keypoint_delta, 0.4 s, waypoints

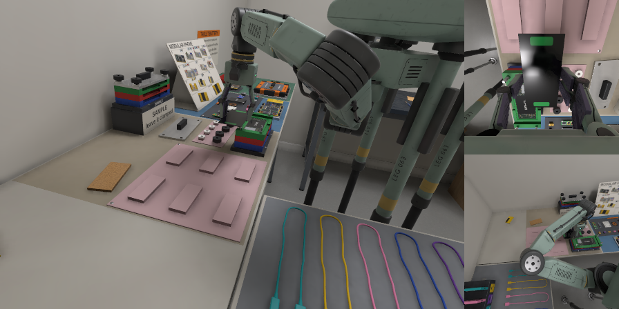R 37 255 764, -1 100 -1, -96 0 27, 67. Base. Camera 381, 4 46 89, 100 -9 0

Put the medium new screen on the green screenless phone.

R562506578497499503506500500 B500500500
